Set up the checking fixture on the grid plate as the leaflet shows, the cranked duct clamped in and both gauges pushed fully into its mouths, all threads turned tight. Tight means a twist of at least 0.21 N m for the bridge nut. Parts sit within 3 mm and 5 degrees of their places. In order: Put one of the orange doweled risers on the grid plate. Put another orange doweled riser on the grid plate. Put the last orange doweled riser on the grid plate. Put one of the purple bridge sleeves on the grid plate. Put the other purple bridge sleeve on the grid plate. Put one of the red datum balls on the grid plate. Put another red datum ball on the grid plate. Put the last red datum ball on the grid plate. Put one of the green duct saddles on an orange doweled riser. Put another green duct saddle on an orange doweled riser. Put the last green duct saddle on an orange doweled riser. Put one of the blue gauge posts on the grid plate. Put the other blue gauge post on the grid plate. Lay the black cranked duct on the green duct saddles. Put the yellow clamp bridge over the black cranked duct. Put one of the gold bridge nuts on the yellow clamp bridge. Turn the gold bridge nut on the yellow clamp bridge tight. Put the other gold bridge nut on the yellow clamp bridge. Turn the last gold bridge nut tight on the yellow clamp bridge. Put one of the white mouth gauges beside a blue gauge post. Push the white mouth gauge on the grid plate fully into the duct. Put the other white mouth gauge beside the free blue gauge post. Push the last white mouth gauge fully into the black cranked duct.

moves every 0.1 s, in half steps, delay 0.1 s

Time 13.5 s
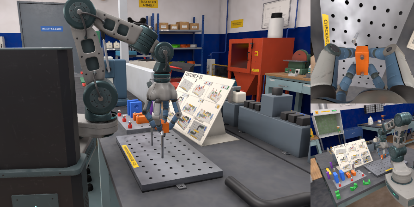C513 R504571475499600501595501468039t500471656i529500657m500529657r471500657e441474462

R479562478498520499500e523494460
R489546488500510500500e532494468
R497526498500504500500e520498485
Re506500495
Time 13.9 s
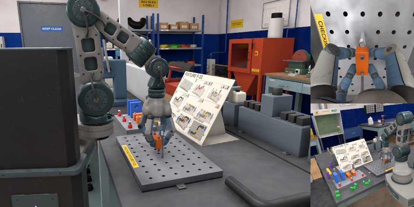C513 R500582471499600500590500456039t500471656i529500657m500529657r471500657e445473456

R499500502
hold
hold
R502500501
R503502500501500498500
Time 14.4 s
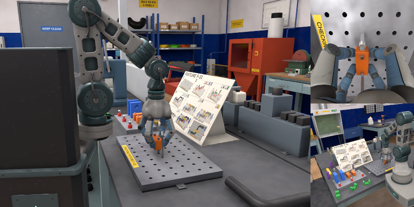C513 R500583471500600500590500456039t500471656i529500657m500529657r471500657e446473456

R503506500
R500508500e509498491
R500510500e512498489
R500510500e512500494
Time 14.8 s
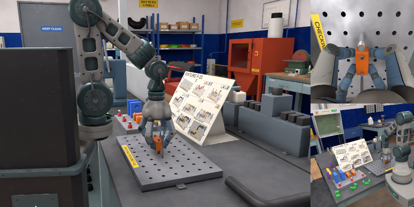C513 R500584471501600500590500456039t500471656i529500657m500529657r471500657e447473455

R500512500e512500496
R500512500e509500497
R500508500e508500499
hold
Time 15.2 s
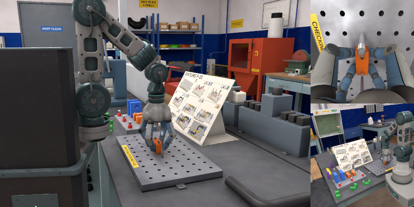C513 R500586471500600500590500456039t500471656i529500657m500529657r471500657e449473454

hold
R500500500
hold
Rt500509497i483500493m500483493r517500493
Rt500504499i493500498m500493498r507500498
Rt500499500i501500500m500501500r499500500
Rt500497500i503500500m500503500r497500500
Rt500495500i505500500m500505500r495500500
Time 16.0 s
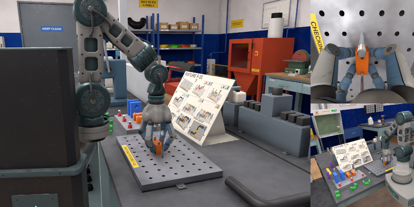C513 R500587471500600500590500456042t500469657i530500657m500531657r469500657e450473454

Rt500490500i511500500m500510500r490500500
Rt500489501i511500500m500511500r489500500
Rt500494501i507500500m500507500r493500500
hold
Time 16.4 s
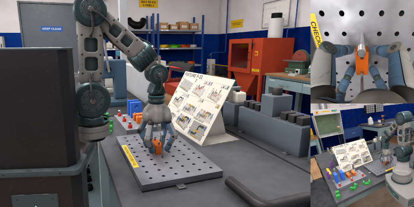C513 R500587471501600500590500456062t500459657i540500657m500540657r460500657e450473454

Rt500501500
R500498500r501500500
R500476500
R500450503t500505500i496500500m500496500r505500500
R498426506500494500500i495500500m500495500
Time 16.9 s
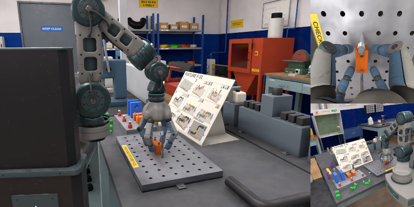C513 R500584471501600500590500456063t500459657i541500657m500541657r459500657e448473453

R498414510500486500500t500505500r505500500
R496420527502480501500t500501500i499500500m500499500r501500500
R492434543502476501500t500505498i494500498m500494498r507500498
R489452565499468502500t500501500i498500500m500498500r501500500
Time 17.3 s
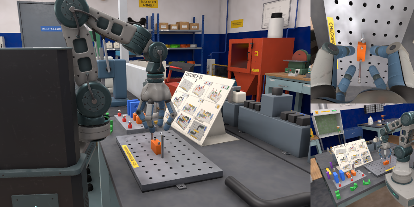C513 R499567475501600501594499466054t500464657i537500657m500537657r464500657e438473450

R485466585499462502500t500505499i493500498m500493498r507500498
R480482603499454502500t500509498i486500496m500486496r514500496e531498512
R479494614500446500500t500499501i501500501m500501501r499500501
R476506622500438500500r495500502
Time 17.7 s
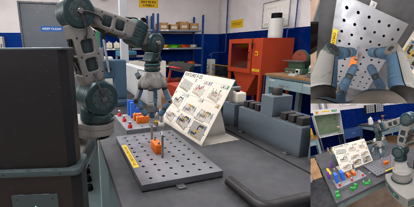C513 R496561494500600500600500495037t500471656i528500655m500528655r473500655e439474451

R474512631500430500500
R474514635500428500500
R474514635502428501500t500499500
R474514635502430501500
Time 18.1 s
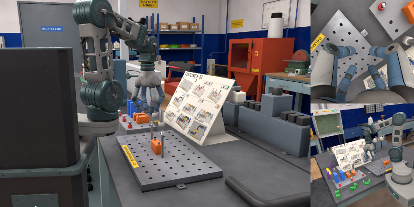C513 R490563521500600500590500544050t500465658i534500657m500534657r466500657e450473463

R474514635500432500500
R474516631500438500500
R475520624502446501500
R478530604503458500500
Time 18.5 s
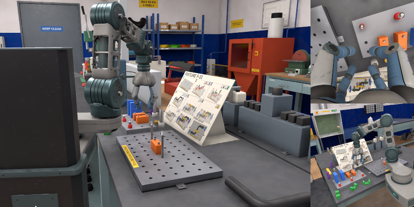C513 R484566549500600499559501580050t500465658i535500657m500535657r465500658e458473486

R484538582503470500500e516520575
R493540549503480500500
R498538520501490498500
R499524504501496498500
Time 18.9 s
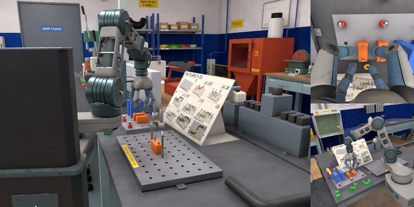C513 R481574564500600500541500591050t500465658i535500657m500535657r465500658e461477502

R500510500
hold
hold
hold
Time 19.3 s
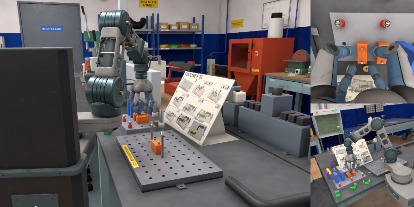C513 R481577564500600500540500592050t500465658i535500657m500535657r465500658e461478504

R500524500502502501500
R501548498t500505500i495500500m500495500r505500500
R501556498
R501546498t500505500i495500500m500495500r505500500
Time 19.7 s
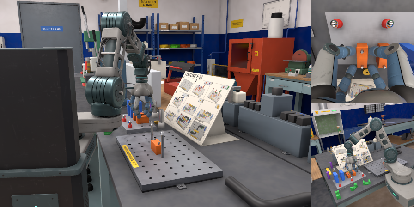C513 R481583564500600500541500591047t500467658i533500657m500533657r467500658e462478506

R498526499t500501500i499500500m500499500r501500500
Rt500506498i491500497m500491497r509500497
R500504500t500511495i482500492m500482492r518500492
R500502500t500515493i477500489m500477489r523500489
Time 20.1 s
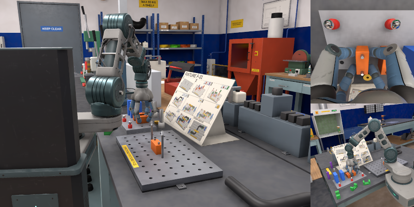C513 R481588564500600501541500591042t500470657i531500657m500531657r470500657e463480509

Rm500478490
hold
Rr521500491
R500488500t500513495
R500470500
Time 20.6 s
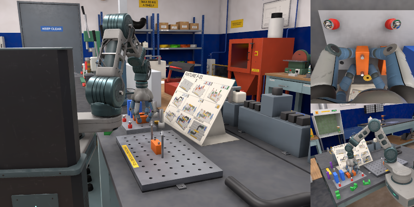C513 R481588564500600500541500591039t500471656i529500657m500529657r471500657e463480509

R506460487
R517464465
R531474434499502502500
R542484405
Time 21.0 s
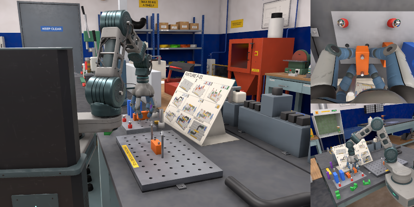C513 R484580559500600501541499591039t500471656i529500657m500529657r471500657e462478503

R551492385
R555496375
R558498372
R558498372498502499500e497496420
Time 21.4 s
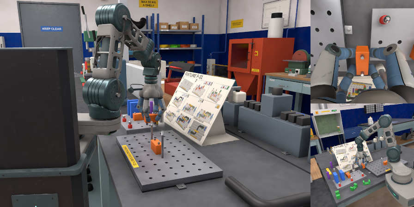C513 R495579535499600501542500591039t500471656i529500657m500529657r471500657e462475486

R558496372e497498424
R559496370
R559498373500502500500
R558498372
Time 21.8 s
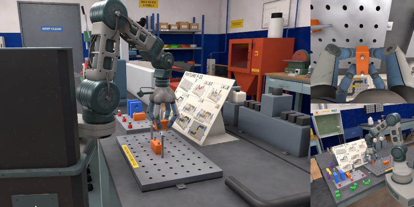C513 R507578508500600501542499591039t500471656i529500657m500529657r471500657e461474470

R558496372
R558496372
R558498375498502499500
R557498376
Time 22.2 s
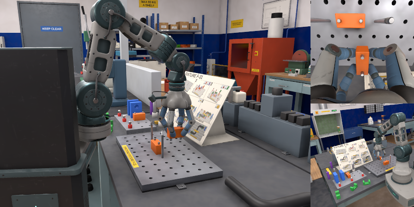C513 R520578481500600501543499590039t500471656i529500657m500529657r471500657e462474460

R551500389
R542506405
R531516434
R518528464
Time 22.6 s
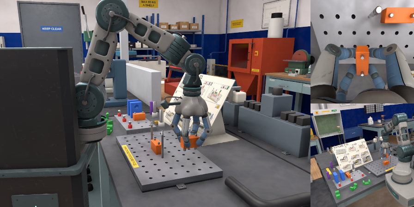C513 R530579459500600501544499590039t500471656i529500657m500529657r471500657e468476453

R506526487
R501514498
R500502500
hold
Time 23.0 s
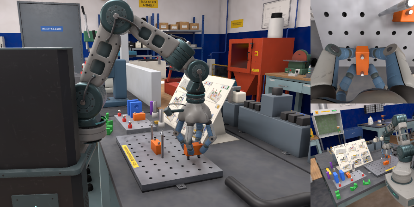C513 R532583456500600500544500590039t500471656i529500657m500529657r471500657e471478451

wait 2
R502502501
R502506501
R502510501
R500510500
